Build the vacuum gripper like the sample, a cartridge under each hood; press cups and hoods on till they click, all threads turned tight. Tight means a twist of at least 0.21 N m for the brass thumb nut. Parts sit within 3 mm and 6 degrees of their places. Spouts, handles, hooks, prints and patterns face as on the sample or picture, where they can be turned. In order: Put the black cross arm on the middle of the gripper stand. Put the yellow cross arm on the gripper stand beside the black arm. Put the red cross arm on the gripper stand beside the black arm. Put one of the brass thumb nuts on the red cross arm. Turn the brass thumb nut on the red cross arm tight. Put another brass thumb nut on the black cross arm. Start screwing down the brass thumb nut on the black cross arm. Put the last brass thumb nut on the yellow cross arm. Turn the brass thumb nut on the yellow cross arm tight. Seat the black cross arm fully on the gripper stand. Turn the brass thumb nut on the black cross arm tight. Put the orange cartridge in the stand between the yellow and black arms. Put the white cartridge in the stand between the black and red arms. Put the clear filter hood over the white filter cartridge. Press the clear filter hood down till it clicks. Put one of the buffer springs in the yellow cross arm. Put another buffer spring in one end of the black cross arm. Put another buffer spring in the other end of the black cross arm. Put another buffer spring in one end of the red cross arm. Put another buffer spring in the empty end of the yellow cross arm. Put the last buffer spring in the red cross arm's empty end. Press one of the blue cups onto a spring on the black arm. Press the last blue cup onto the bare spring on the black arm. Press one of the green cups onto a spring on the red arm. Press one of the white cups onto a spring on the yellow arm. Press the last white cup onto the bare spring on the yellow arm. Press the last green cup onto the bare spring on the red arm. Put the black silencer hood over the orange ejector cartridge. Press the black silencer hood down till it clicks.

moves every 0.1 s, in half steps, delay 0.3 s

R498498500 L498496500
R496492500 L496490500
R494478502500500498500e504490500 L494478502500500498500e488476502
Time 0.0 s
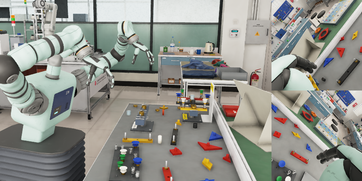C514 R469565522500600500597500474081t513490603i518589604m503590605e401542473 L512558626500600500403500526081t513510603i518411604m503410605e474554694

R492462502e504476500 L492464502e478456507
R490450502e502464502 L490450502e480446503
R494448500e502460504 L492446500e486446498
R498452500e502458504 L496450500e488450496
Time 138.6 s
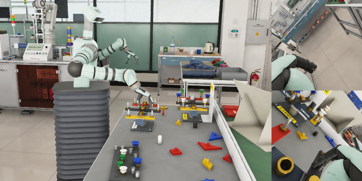C514 R517623646501600500597499477042t514511603i518565608m506565605e422567634 L493593883500600500400500503081t513510603i518411604m503410605e408586896

R485502492499502502500t499502501i500498500
R485500492
R490502495500496500500i500498499
R495502497501460502500
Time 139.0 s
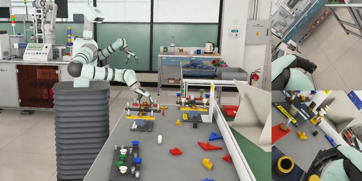C514 R516624645501600500597500477041t514513604i520566606m506565605e421567634 L493593883500600500400500503081t513510603i518411604m503410605e408586896

R495502497501422502500m499499500e505476496
R497502497500404500500
R499502498500400500500
R502500499502430499500t499499500
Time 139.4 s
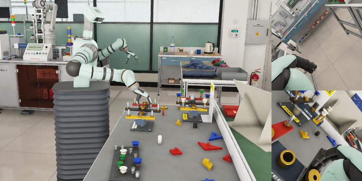C514 R514624645499600500600501498038t513514604i520565605m506565605e420564633 L493593883500600500400500503081t513510603i518411604m503410605e408586896

R502500501503470497500t498499500
Rt499499500m501502501
hold
Rt500502500i500499500m501501501
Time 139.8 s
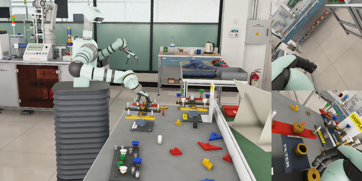C514 R514624644500600500585500553037t513514604i520564605m505563604e424569634 L493593883500600500400500503081t513510603i518411604m503410605e408586896

R498498501t500505500i500496500m500497501
Rm500496501
Rt500505500i500496500
Rt500499500i500496500m500495500
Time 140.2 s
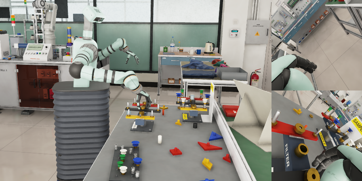C514 R514624644501600500584499554036t512514604i520564605m505563605e424569634 L493593883500600500400500503081t513510603i518411604m503410605e408586896

Rm500495500
Rt500499500i500496501m500495500
Ri500496501m500501500
Ri500496500m500501500
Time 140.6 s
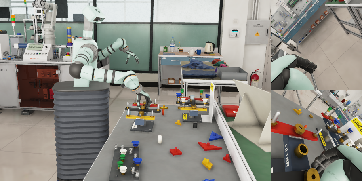C514 R514624645501600500584499554031t512516605i520559605m505559605e424569634 L493593883500600500400500503081t513510603i518411604m503410605e408586896

Ri500493500
Ri500493499
Rt501505499i500498499m500499500
Rt502520496i499492497m500492498
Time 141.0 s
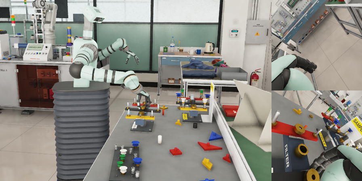C514 R514624645501600500584499554029t512515605i520554606m505558605e424569634 L493593883500600500400500503081t513510603i518411604m503410605e408586896

Rt503532489i498486494m499486495
Rt504537485i497482492m499483492
R500498500499518502500m499488494
R500498500499540502500t505533487i496481492m500488495
R499498498500550500500t507536485i496479492m500486495
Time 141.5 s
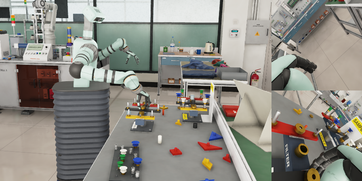C514 R514624644501600500584499554022t512519604i521553605m505554604e424569634 L493593883500600500400500503081t513510603i518411604m503410605e408586896

R499498498499554498500m500485494e489472497
R499498498500554500500t512536485i495481492
R499498498502552499500t515536485i493484493m498484493
R498498501502554499500t518539483i491482492m498480492
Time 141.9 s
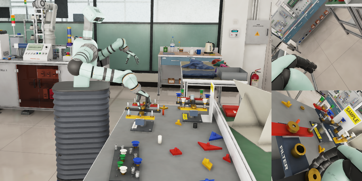C514 R514624645500600500596501527020t505520604i523550605m506554604e422563633 L493593883500600500400500503081t513510603i518411604m503410605e408586896

R498498501500552500500t520538482i490480491
R500498500500536500500t523537483i490478490
R501498496
Rt528536483i491477488m506481492
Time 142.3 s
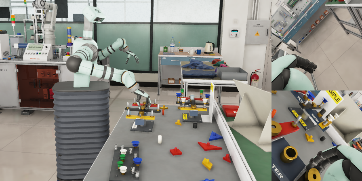C514 R514624645500600500599500488015t499523602i525548605m501553604e421561633 L493593883500600500400500503081t513510603i518411604m503410605e408586896

hold
Rt529537481i491476486
Re495540506
Ri490474484m504480491e486584515
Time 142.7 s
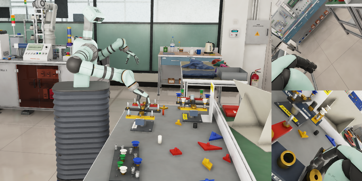C514 R514624645501600501598499479013t497525602i524547606m499554604e421562633 L493593883500600500400500503081t513510603i518411604m503410605e408586896

Re488602524
Rt528535482i490473484e496608535
Re505610544
R501498496e515606552
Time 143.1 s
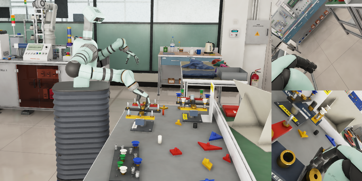C514 R514624645501600501598499479014t498525602i525548606m504556605e418576636 L493593883500600500400500503081t513510603i518411604m503410605e408586896

Re524600560
Rm496478490e530588560
hold
Re512516513
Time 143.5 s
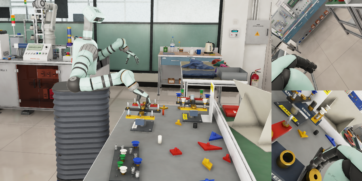C514 R514624645501600501598500479014t498525602i525548606m508556605e420599647 L493593883500600500400500503081t513510603i518411604m503410605e408586896

hold
R500500494
R500500494498504501500
R499500496500500500500
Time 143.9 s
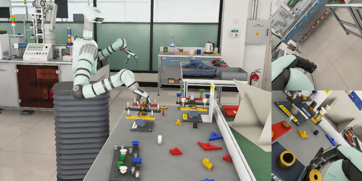C514 R514624645500600501598500479018t504522604i524548606m507556605e423605652 L493593883500600500400500503081t513510603i518411604m503410605e408586896

Rt523540480i491474485m497477489
hold
hold
Rt516528490i493482491m498484494
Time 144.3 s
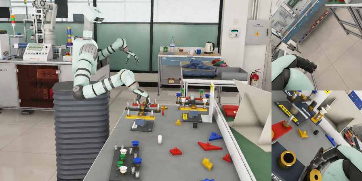C514 R514624645501600501598500479018t505521604i523548606m507556605e422605652 L493593883500600500400500503081t513510603i518411604m503410605e408586896

Rt504507499i498496499m499496499
Rt499500500i500501500m501500500
Rt490495500i503503501m501501500
Rt490496499i502504500m501502500
Rt491497499i501504500m500502500
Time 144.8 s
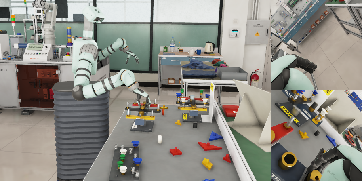C514 R515624646501600501598500479015t516523604i521547606m506556605e423605652 L493593883500600500400500503081t513510603i518411604m503410605e408586896

Rt497496499i500509499m499506500
Rt502492499i499518498m499513499
Rt505486500i496524497m499521499
R499500496t506485500i495527496m498526498
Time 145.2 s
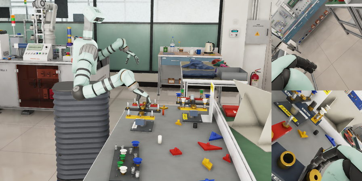C514 R514624645501600501598500478024t507518604i524551606m507559605e423605652 L493593883500600500400500503081t513510603i518411604m503410605e408586896

Rt505490501i495514500m497522498
Rt504494500i498502501
Rt503497500i500495502m500497501
R500498500500502500500m501489502
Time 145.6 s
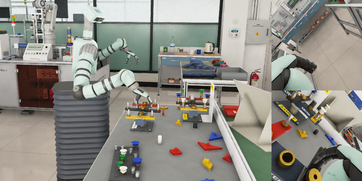C514 R514624645500600500598500478062t511505604i521577603m506582604e423605652 L493593883500600500400500503081t513510603i518411604m503410605e408586896

R499498498t502499500m502487502
R498498499498502501500t500501500m501496501
R498494499t499502501m500494501
R498476499t499512501i500495501
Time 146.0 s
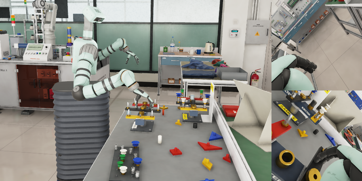C514 R514624645500600500597500477065t514501604i520575605m505583604e423605652 L493593883500600500400500503081t513510603i518411604m503410605e408586896

R499452504t500524498i499488500m500489499
R500426515t501531495i499485499m500487498
R504410528500498500500t499493500i500504500m501500500
R508412550t499483501m500505501
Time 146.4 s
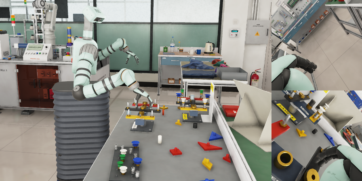C514 R514620644500600500597500477055t513507605i520573605m505576606e424603650 L493593883500600500400500503081t513510603i518411604m503410605e408586896

R515420564502498499500m500507501e543444469
R522434577e553444474
R531448585500496500500e565440479
R536460587e573440487
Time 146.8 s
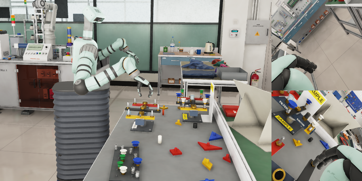C514 R516603653500600499597500478050t513510605i520572606m506573605e431590641 L493593883500600500400500503081t513510603i518411604m503410605e408586896

R543470590502498499500e580444497
R547478588e586452508
R551486587502498499500e589468520
R556494586e596488536
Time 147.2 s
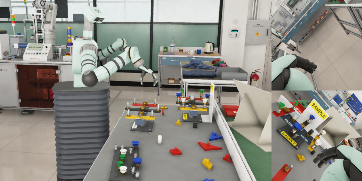C514 R524593671499600499598500479058t513504605i520575605m505575605e447577638 L493593883500600500400500503081t513510603i518411604m503410605e408586896

R562502584502496499500e594510550
R564510583e588528560
R565516581e582534568
R568522576501498498500e573536572
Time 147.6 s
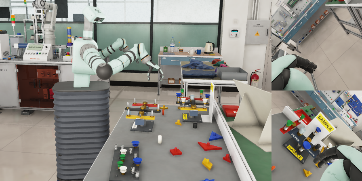C514 R536591690499600499598501480058t513504605i520575605m505575605e467573646 L493593883500600500400500503081t513510603i518411604m503410605e408586896

R569528572501496498500e562536576
R570536569
R569544565
R567552559499496498500
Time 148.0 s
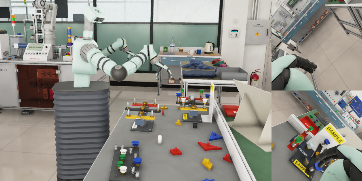C514 R551595707499600499598501481058t513504605i520575605m505575605e484579661 L493593883500600500400500503081t513510603i518411604m503410605e408586896

R566558554
R562566548
R556574542501496498500
R550582535
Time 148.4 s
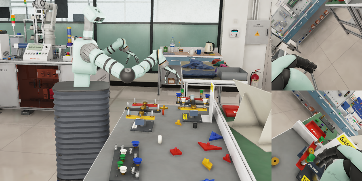C514 R566606720498600499599501483058t513504605i520575605m505575605e493584677 L493593883500600500400500503081t513510603i518411604m503410605e408586896

R541588527
R531592520499498498500
R518588513499496498500
R508564506
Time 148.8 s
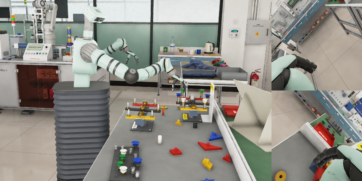C514 R578622729498600500599501484058t513504605i520575605m505575605e496587689 L493593883500600500400500503081t513510603i518411604m503410605e408586896

R501540502
R498518499
hold
hold
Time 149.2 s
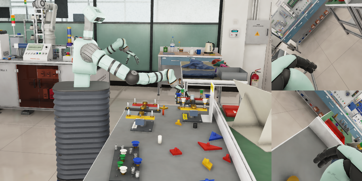C514 R583639731499600499599501485058t513504605i520575605m505575605e496591695 L493593883500600500400500503081t513510603i518411604m503410605e408586896

R490506507t500501500i500499500m500499500
R483516513t500505500i500495500m500495500
R488524510501498498500
R494530502i500495500m500495500
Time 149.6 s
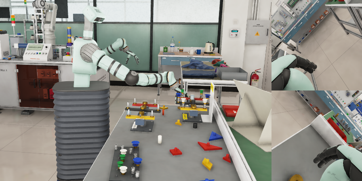C514 R582640731499600499599501486058t513504605i520575605m505575605e496592695 L493593883500600500400500503081t513510603i518411604m503410605e408586896

R496528499t500504500i500495500m500495500
R498520499t500504500i500495500m500495500
R498510499t500504500i500495500m500495500
Rt500504500i500495500m500495500
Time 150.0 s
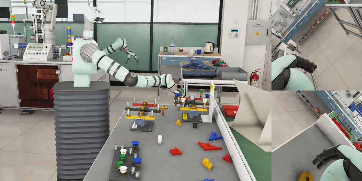C514 R580647733500600500599500487049t513508605i520569605m505570605e494594697 L493593883500600500400500503081t513510603i518411604m503410605e408586896

Rt500504500i500495500m500495500
Rt500504500i500495500m500495500
Rt500504500i500495500m500495500
Rt500504500i500495500m500495500
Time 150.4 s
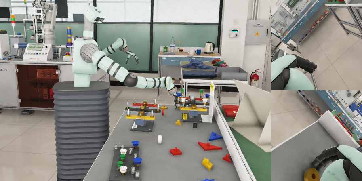C514 R580649733500600500599500487040t513512605i520564605m505564605e494595697 L493593883500600500400500503081t513510603i518411604m503410605e408586896

Rt500505500i500494500m500495500
Rt500505500i500494500m500495500
Rt500501500i500494500m500495500
R499494498t500504499i500498499m500498499
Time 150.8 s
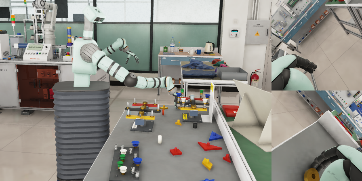C514 R580649733500600500599500487028t513517605i520558605m505558605e494595697 L493593883500600500400500503081t513510603i518411604m503410605e408586896

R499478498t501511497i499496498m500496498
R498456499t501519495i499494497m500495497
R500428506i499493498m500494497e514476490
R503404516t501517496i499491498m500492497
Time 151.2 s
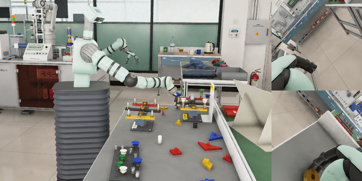C514 R580648733500600500599500487025t513517605i520554606m505555606e494594697 L493593883500600500400500503081t513510603i518411604m503410605e408586896

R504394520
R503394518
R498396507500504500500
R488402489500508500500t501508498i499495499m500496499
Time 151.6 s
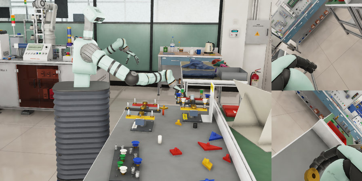C514 R581632736501600500599499487023t513520604i521555605m505556605e497588695 L493593883500600500400500503081t513510603i518411604m503410605e408586896

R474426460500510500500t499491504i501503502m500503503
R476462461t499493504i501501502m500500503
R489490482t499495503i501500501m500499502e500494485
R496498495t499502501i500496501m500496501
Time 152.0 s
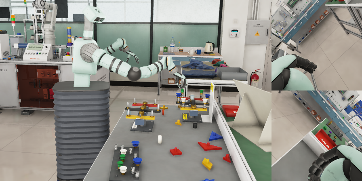C514 R580610736501600500599499483000t514536601i519546603m505547602e499583692 L493593883500600500400500503081t513510603i518411604m503410605e408586896

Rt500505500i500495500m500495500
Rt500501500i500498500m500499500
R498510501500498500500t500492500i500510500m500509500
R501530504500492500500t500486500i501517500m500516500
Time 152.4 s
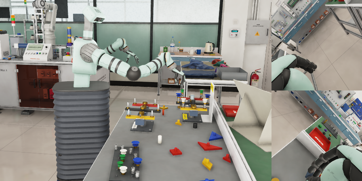C514 R578608732501600500598499481003t513531604i520546606m505546605e499583690 L493593883500600500400500503081t513510603i518411604m503410605e408586896

R504558507500486500500t500482500i501521500m500520500
R508584512500482500500t500481500i500520500m500520500
R510596514500478500500t500483500i499517500m500516500
R510594512502478499500
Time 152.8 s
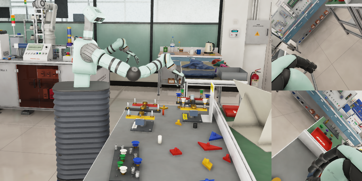C514 R578613733500600500599500485019t513524605i521555606m505555605e498585690 L493593883500600500400500503081t513510603i518411604m503410605e408586896

R505576511502482499500m500505500
R502550506500488500500
R501524502
R500506500501498498500
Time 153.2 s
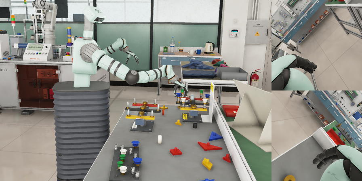C514 R581634736500600500600500501055t513506605i520574606m505573605e496591694 L493593883500600500400500503081t513510603i518411604m503410605e408586896

R498498499
R498496499500500500500
hold
R498498499t500501500m500499500
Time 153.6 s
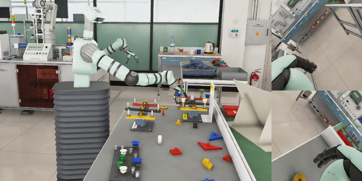C514 R581639737500600500600500505058t513504605i520575606m505574605e495592694 L493593883500600500400500503081t513510603i518411604m503410605e408586896

R498508499t500505500i500497500m500495500
R496520499
R496528499t500505500i500497500m500495500
R498530501t500504500i500496500m500495500
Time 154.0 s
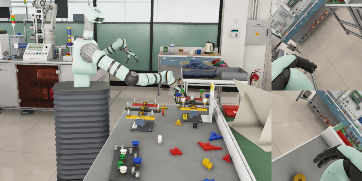C514 R581639737500600500600500505058t513504605i520575606m505574605e495592695 L493593883500600500400500503081t513510603i518411604m503410605e408586896

R498528499t500504500i500496500m500495500
R498524499t500504500i500496500m500495500
R498514499t500504500i500496500m500495500
Rt500504500i500495500m500494500
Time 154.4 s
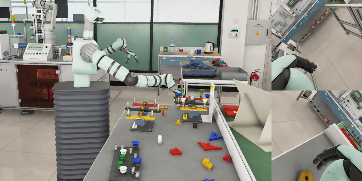C514 R581646737500600500600500505047t513510605i520571606m505568606e495594697 L493593883500600500400500503081t513510603i518411604m503410605e408586896

Rt500504500i500495500m500494500
Rt500504500i500495500m500494500
Rt500504500i500494500m500494500
Rt500504500i500494500m500494500
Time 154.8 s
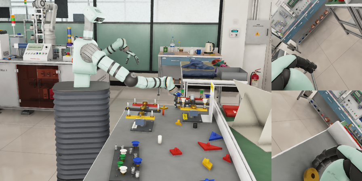C514 R581649737500600500600500505037t513514605i520566606m505561606e494594698 L493593883500600500400500503081t513510603i518411604m503410605e408586896

Rt500504500i500494500m500494500
Rt499500500i500494500m500500499
Ri500494500
Ri500493500
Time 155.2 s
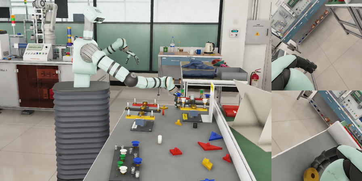C514 R581649737500600500600500505027t513517605i520559606m505555606e494594698 L493593883500600500400500503081t513510603i518411604m503410605e408586896

R498482499t500507499i500498499m500496499
R498462499t502514497i499496498m500493498
R489436491502498499500t502515497e503482468
R477410480502492499500t502513497i499495498e499478446
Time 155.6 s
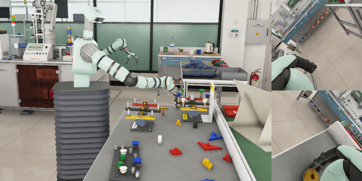C514 R581649737500600500600500505026t512516605i520554606m505556605e494594697 L493593883500600500400500503081t513510603i518411604m503410605e408586896

R461408466500490500500t501513497i499494498m499493498e488484431
R446418451500490500500t501515497i499492498
R436430439501490502500t501516496m499492497
R432442430501490502500t501517496i499491498m500492497
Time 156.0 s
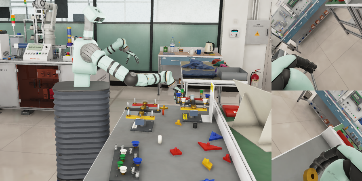C514 R578634735501600500600499508024t513519604i520555605m506554605e493591686 L493593883500600500400500503081t513510603i518411604m503410605e408586896

R430452425501490502500
R429460423501490502500
R430466418501490502500
R432470416501488502500
